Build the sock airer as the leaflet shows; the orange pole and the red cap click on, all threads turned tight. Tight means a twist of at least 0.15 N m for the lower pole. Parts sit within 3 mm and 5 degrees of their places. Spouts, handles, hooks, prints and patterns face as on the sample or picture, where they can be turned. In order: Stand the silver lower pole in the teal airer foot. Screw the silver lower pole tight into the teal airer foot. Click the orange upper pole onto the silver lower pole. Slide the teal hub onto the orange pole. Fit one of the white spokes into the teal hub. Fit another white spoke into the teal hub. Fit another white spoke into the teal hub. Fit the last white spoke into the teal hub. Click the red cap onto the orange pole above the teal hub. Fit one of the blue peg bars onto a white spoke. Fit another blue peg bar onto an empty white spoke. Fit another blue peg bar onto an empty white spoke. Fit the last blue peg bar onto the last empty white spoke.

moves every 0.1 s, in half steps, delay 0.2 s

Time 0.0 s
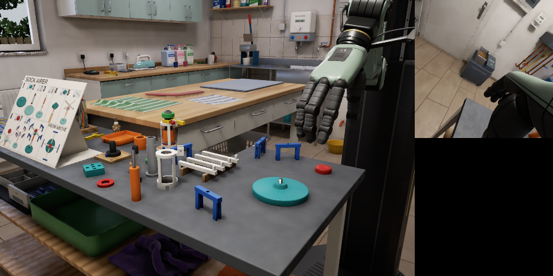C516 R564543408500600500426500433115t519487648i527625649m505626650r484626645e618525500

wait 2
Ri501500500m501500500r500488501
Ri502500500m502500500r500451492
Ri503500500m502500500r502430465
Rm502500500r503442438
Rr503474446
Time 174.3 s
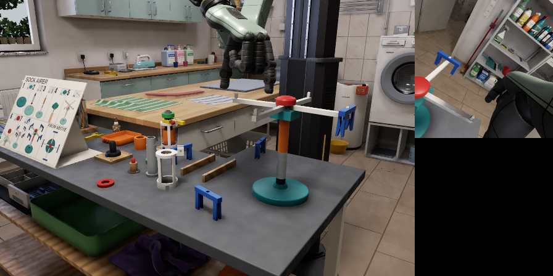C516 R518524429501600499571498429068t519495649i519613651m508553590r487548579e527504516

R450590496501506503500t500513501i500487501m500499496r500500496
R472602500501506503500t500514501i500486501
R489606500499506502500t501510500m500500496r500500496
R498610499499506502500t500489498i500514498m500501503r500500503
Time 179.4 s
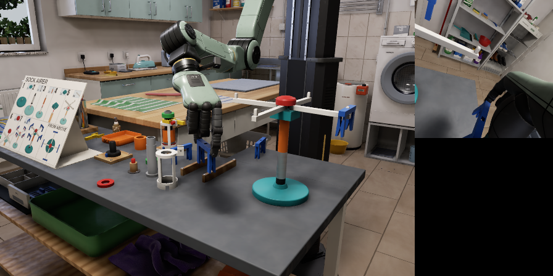C516 R498555432500600500534499406054t520508649i519608650m508554576r487551567e529513531

R478440577503536499500
R485444580503536499500
R500444581502536501500
R518442577502536501500
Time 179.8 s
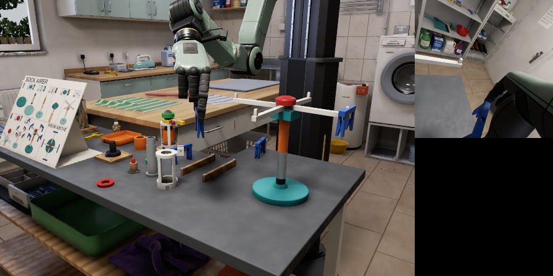C516 R494539447500600499507499400054t520508649i519608650m508554576r487551567e532518540

R538442570503536499500
R555444559503536499500
R567448551502536501500
R577464546503536499500
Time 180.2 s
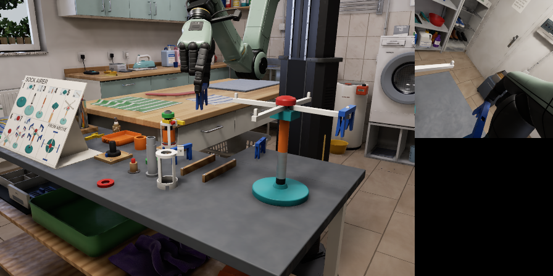C516 R498526464500600498479498402054t520508649i519608650m508554576r487551567e539523549

R581484545503534499500
R568518536503532499500
R543554522503530499500
R520560510500522500500
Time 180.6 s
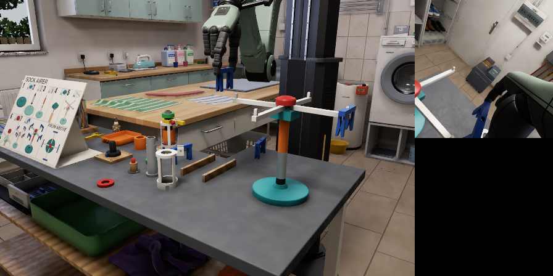C516 R514518474500600498453498412054t520508649i519608650m508554576r487551567e549526556

R506542502500512500500
R502522501
hold
hold
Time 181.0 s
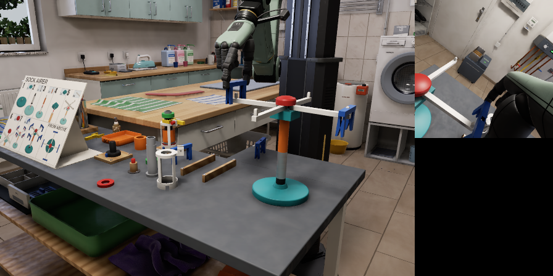C516 R520528478499600498439498421054t520508649i519608650m508554576r487551567e555527567

hold
R498506499
R498514499503500499500
R498514499
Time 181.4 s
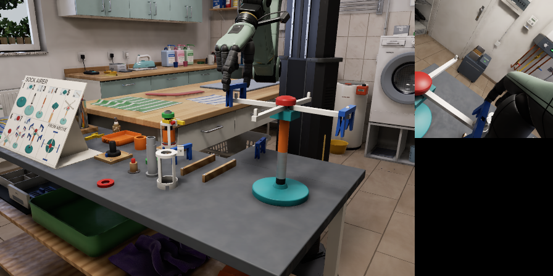C516 R520529478500600499439499421054t520508649i519608650m508554576r487551567e555527568

R501508498
R500506500
R500508500
R500508500t499513500
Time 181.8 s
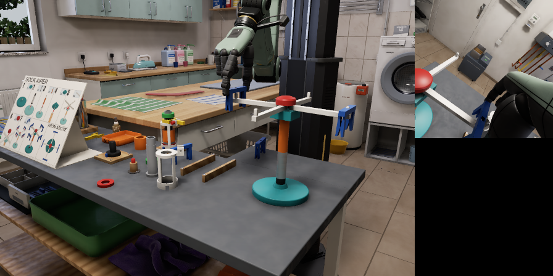C516 R520532477500600500439500421054t520508649i519608650m508554576r487551567e556528569

R500508500
R500510500
R500510500
R500508500
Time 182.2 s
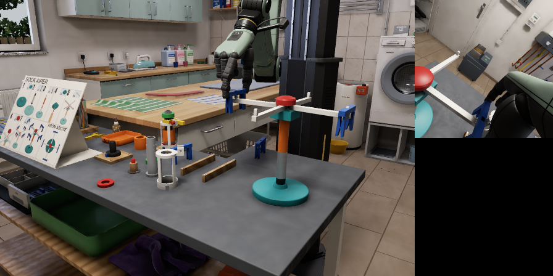C516 R520534477500600500439500421054t519508649i519608650m508554576r487551567e556528570

R499508502
Rt501514500
R500502500
hold
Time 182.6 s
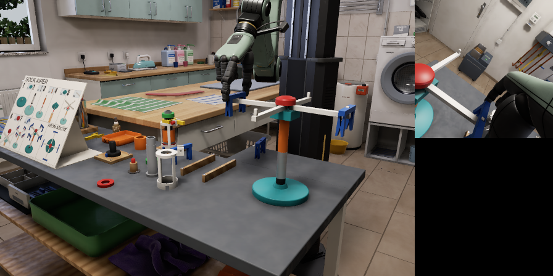C516 R520536477500600500439500421054t518508649i519608650m508554576r487551567e557528571

hold
Rt501510500i501490501
Rt500503500i500497500
Rt500499500i500501500
hold
Rt500499500
Rt500499500i500501500
Rt500497500i500503500
Rt500492500i500507500m500499504r500499503
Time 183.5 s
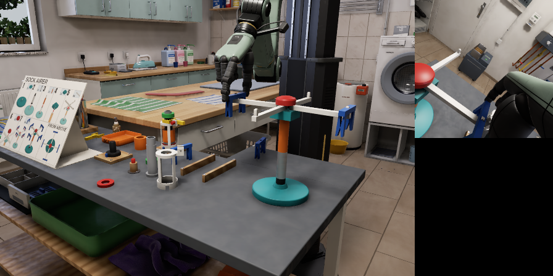C516 R520536477500600500439500421056t519506649i519610650m508554576r487551567e557528571

Ri500505500m500500507r500499506
Rt501495500i500501500m500500507r500499506
Rm500500507r500499507
Rm500499506r500499506
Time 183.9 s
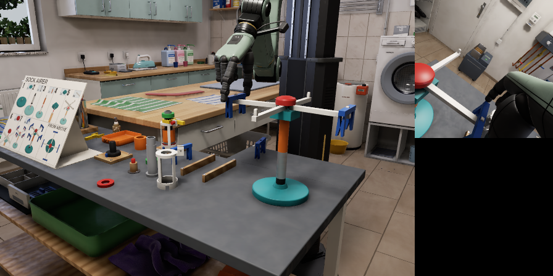C516 R520536477500600500439500421066t519499649i519616650m508553580r487550570e557528571

Rm500499505r500499505
Rr500499503
hold
R500498500
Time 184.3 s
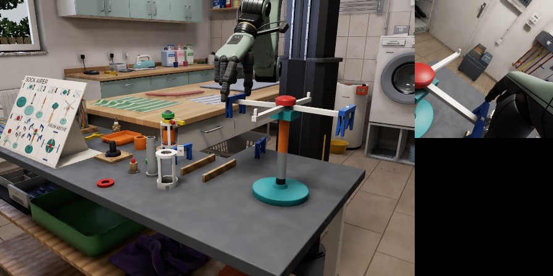C516 R520536477500600500439500421067t519498649i519615650m508553588r487549578e557528571

R500490500
R500478500
R500460500
R500446500
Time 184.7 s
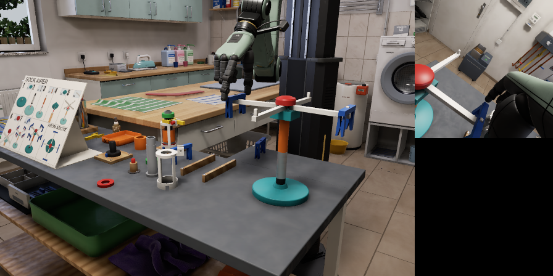C516 R520535477500600500439500421067t519498649i519615650m508553589r487548580e556528571

R500454500
R500470500
R500486500
hold
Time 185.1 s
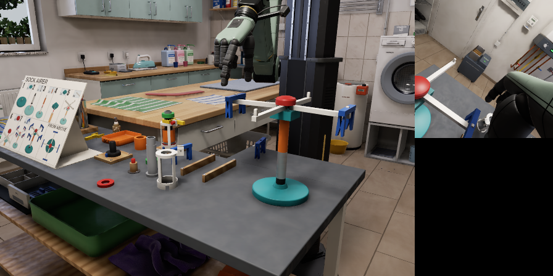C516 R520525477500600500439500421067t519498649i519615650m508553589r487548580e554527564

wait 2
Rt500499500i502502500m499500505
Rt500496500i505505500m498506527
Rt500492500i508509500m498526549
Rt500491499i508508499m501563551
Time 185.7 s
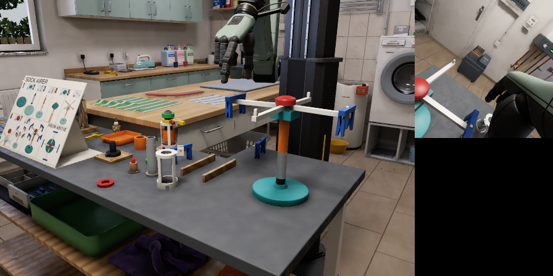C516 R520524477500600500439500421067t519497649i520615650m508552591r487548580e554527562

Ri503505499m502560530
Ri503502500m501543509
Rm501519500
hold
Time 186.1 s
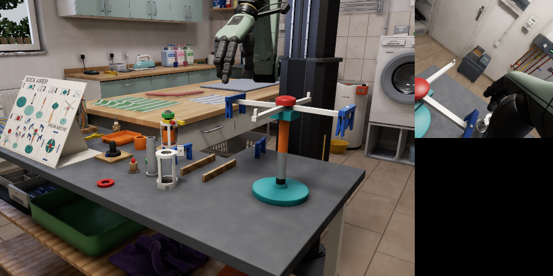C516 R520524477500600500439500421109t519488648i529625649m507607650r487548580e554527562

hold
hold
B500500494
B500500483
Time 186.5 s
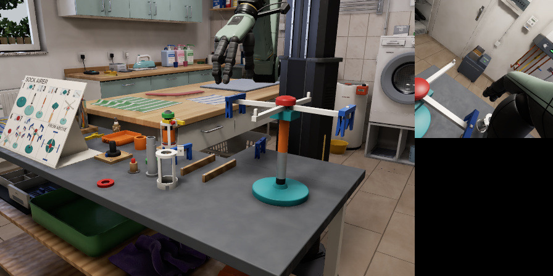C516 R520524477500600500439500421115t519487647i530624650m508626650r487548580e554527562

B500500470
R497500501 B500500459
B500500451
B500500445
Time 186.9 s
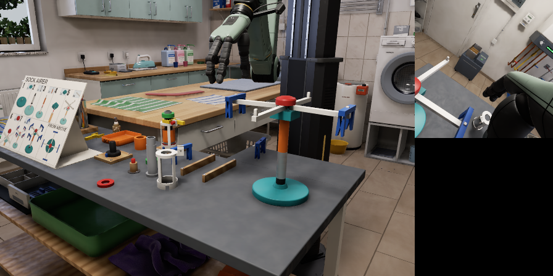C516 R515524480500600500435500424115t519487647i530624650m508626650r487548580e553527563

R499500502 B500500442
B500500441
B500500443
B500500448
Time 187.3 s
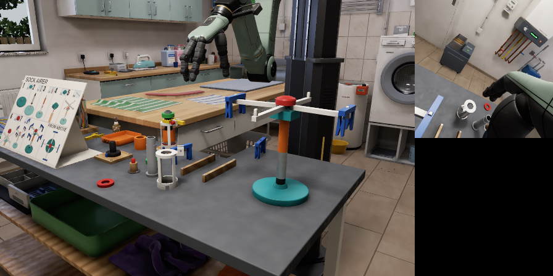C516 R498524492500600500423500436115t519487647i530624650m508626650r487548580e550527568

B500500456
B500500466
R501500498 B500500477
B500500489
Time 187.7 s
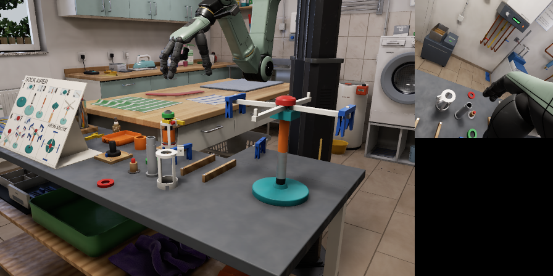C516 R485524506500600500414500449115t519487647i530624650m508626650r487548580e547527572

R501500498 B497500494
B491500490
R503498499 B483500479
R506496502 B474501469
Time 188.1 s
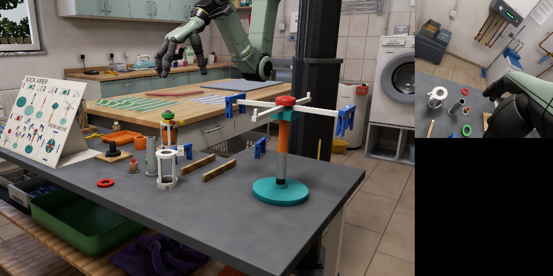C516 R481524510500600500412500453115t519487647i530624650m508626650r487548580e547527573

B466501460
B460501454
R502500501 B456502448
B452503441
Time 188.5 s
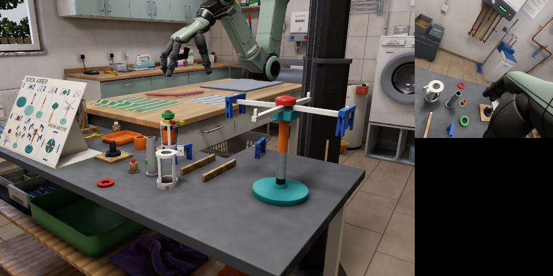C516 R486524519500600500408500461115t519487647i530624650m508626650r487548580e557527576

B449503439
B447503439
B447503439
B449503440
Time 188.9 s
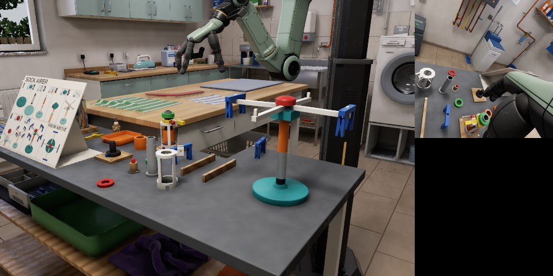C516 R497524535500600500402500478115t519487647i530624650m508626650r487548580e577527578

B452503443
B456502448
B462502455
B468501462
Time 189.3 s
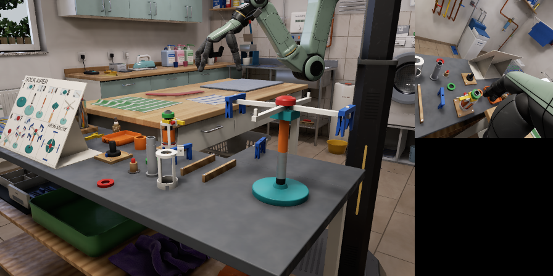C516 R512524549500600500400500497115t519487647i530624650m508626650r487548580e599527577

B475501471
B483501480
R496502499 B492501490
hold
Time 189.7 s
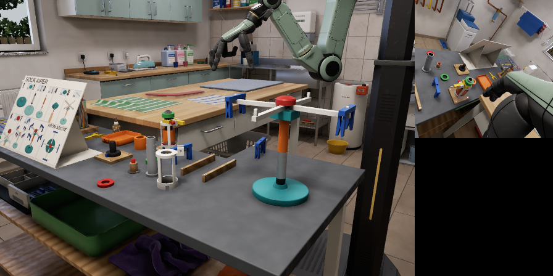C516 R523524556500600500400500509115t519487647i530624650m508626650r487548580e613527573

hold
hold
hold
hold
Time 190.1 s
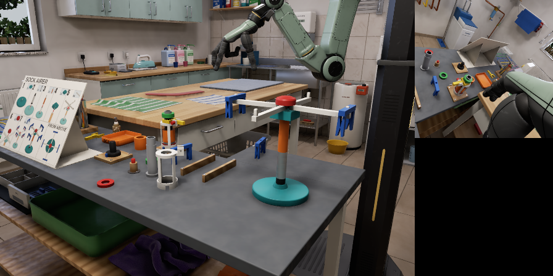C516 R524524557500600500401500510115t519487647i530624650m508626650r487548580e615527573

hold
hold
R500502500t500503501i501500500m500499500 B500500500
R504508495500502500500t500508501i500497500m500496500
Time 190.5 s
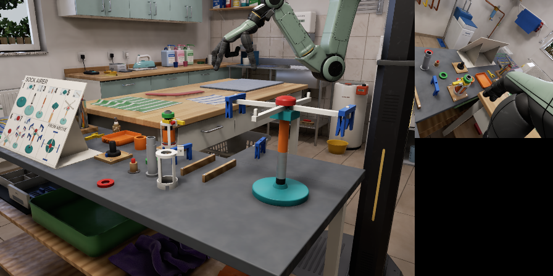C516 R525524557500600500401500510115t519487647i530624650m508626650r487548580e615527573

R511518487500504500500t500511501i500493500m500492500
R524536475500506500500t500512500i500492499m500490500
R532550465500510500500t500510500i500493499m500490500
R539562459500514500500t500510500i500493499m500490500
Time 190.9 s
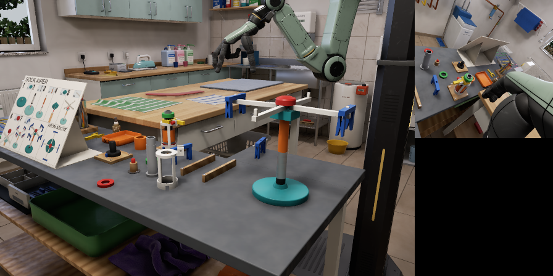C516 R525526556500600500401500512105t519495649i530619651m508621650r487548580e617527573

R542570456500514500500t500510500i500492500m500489500
R543574454500514500500t500511500i500490500m500489500
R540576455500514500500t500511500i500490500m500489500
R537580458498514499500t500510500i500489500m500489500
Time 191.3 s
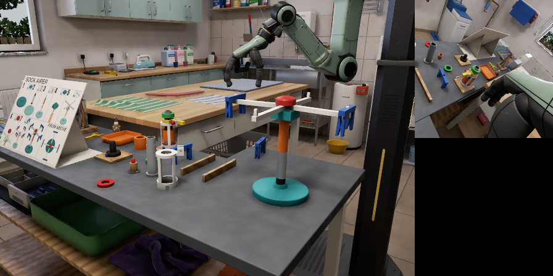C516 R534539547500600500402500521080t519508649i530608650m508608650r487548580e629528577

R536582460498514499500t500509500i500489500m500489500
R532584465498514499500t500508500i500489500m500489500
R528584472498514499500t500508500i500489500m500490500
R518580479498514499500t500509500i500489500m500490500
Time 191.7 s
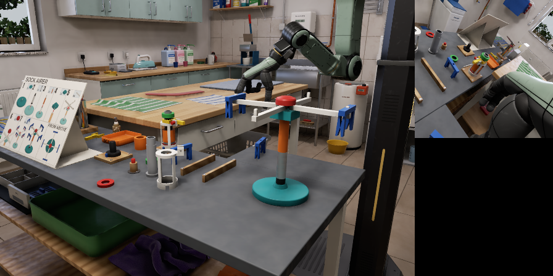C516 R542557537500600501405500532053t519521649i530594650m508593650r487548580e636527583

R514574486500512500500t500509500i500495500m500495500
R507554492500508500500t500503500i500495500m500495500
R503532499498506499500i500499500m500499500
R500514500t500503499i500497499m500497499r500500499
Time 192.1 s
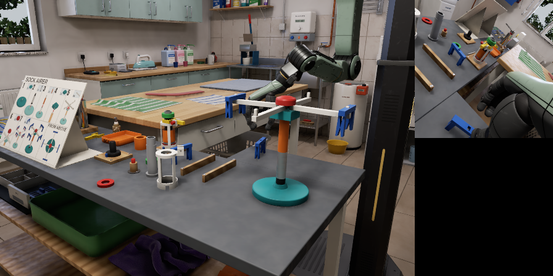C516 R547575532500600500409500542031t519531649i530581650m508581650r487548580e636527585

Rt500501500i500498500m500499500r499500500
Rt500502500i500499500m500499500r499500500
Rt500506499i500497500m500498500r500500498
R500502500t500501500i500499500m500499500r501500500
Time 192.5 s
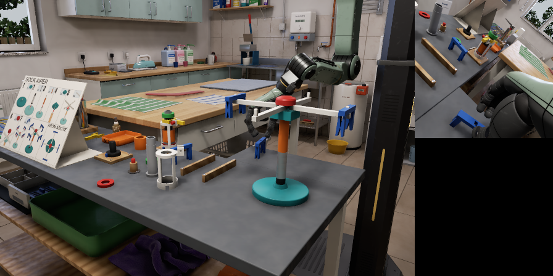C516 R547579532500600500410500544025t519534649i530578650m508579649r486548579e636527584

R500512500
R500524500
R500526500
R500522500
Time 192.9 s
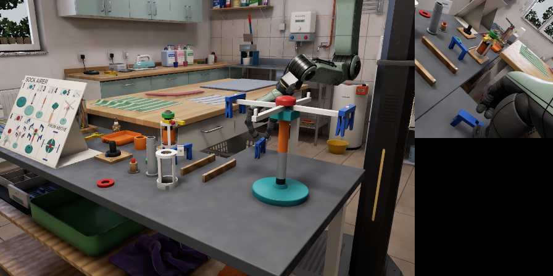C516 R547581532500600500410500544022t519536649i530577650m508578649r487548579e636527585

R500514500
hold
hold
Rt500501500i500499500m500499500
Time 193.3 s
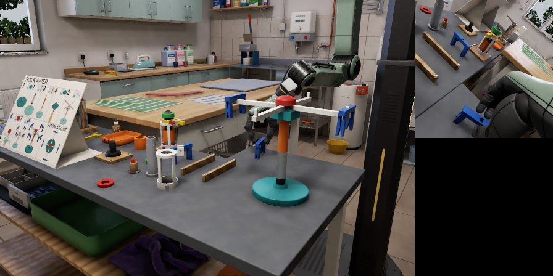C516 R547586532500600500410500544023t519535649i530577650m508578649r487548579e636527585

Rt500504500i500496500m500496500
Rt500505500
Ri500495500m500496500
Rt500504500i500495500m500496500
Rt500504500i500495500m500496500
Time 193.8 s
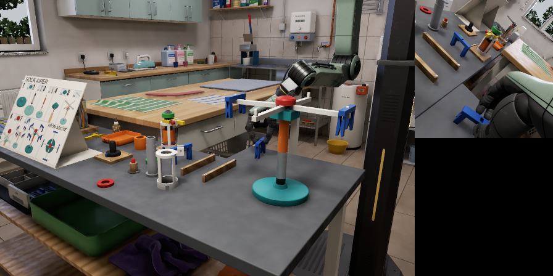C516 R547585532500600500410500544015t519539649i530573650m508574650r487548579e636527585

Rt500499500i500499500m500495500
Rt500503499i500498499m500499499
Rt501510497i499496498m500498498r500500498
Rt502516495i499494498m499496498r500500496
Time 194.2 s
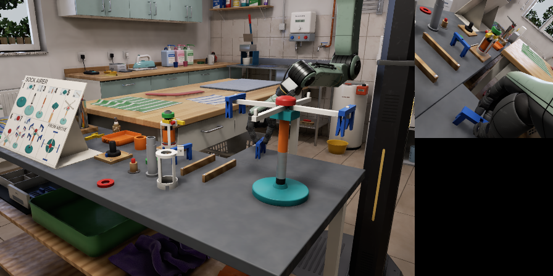C516 R547585532500600500410500544012t519539649i531570650m508570650r487548579e636527585

Rt502516495i499493498m499494498
Rr500500496
Rt501514496m500493497r500500497
Rr500500497
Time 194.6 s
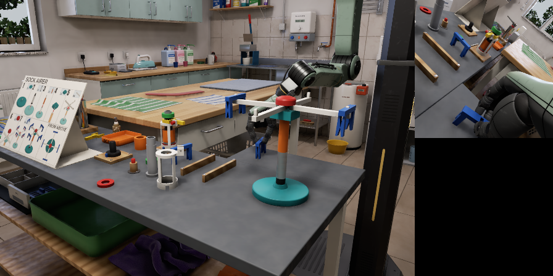C516 R547585532500600500410500544009t520542648i531570650m508571650r487548576e636527585

Rr500501497
R500498500
R500486500r500501497
R500470500502498501500
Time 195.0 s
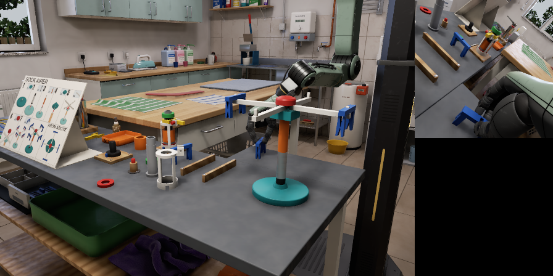C516 R547585532500600500410500544009t519542648i531570650m508571650r487549571e636527585

R500450500502490501500r499501498
R500430500500480500500
R499412497500472500500r500502498
R500400496502468501500
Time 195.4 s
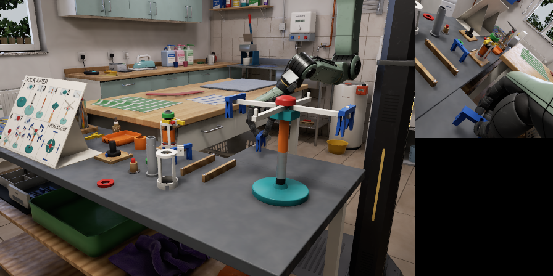C516 R547577532500600500408500539009t519542648i531570650m508571650r486550569e636527585

R499396487502464501500
R494398476499464502500
R490404464499464502500
R489410451500464500500
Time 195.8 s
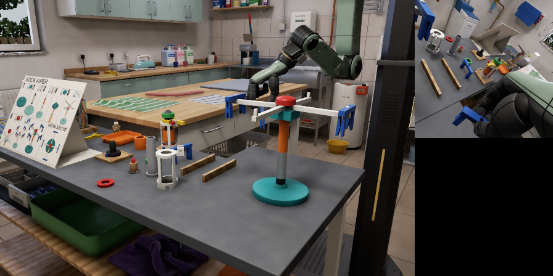C516 R547555530499600501401499514009t519542648i531570650m508571650r487552567e637527585

R486422435500464500500
R485436420499464502500
R491446411499464502500
R502450409499464502500
